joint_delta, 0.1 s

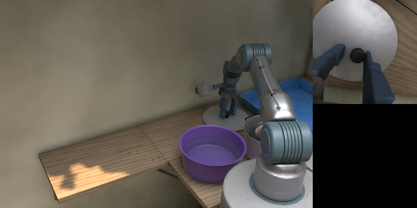R joints -12 71 58 7 55 -35, 712 169 829, -8 8 -99, -67 73 12, 52. Torso joints 264. Base. Camera -962 225 1906, 84 14 -52, 16 -99 0

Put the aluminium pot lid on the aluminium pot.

R500500501500499500500 B500500500
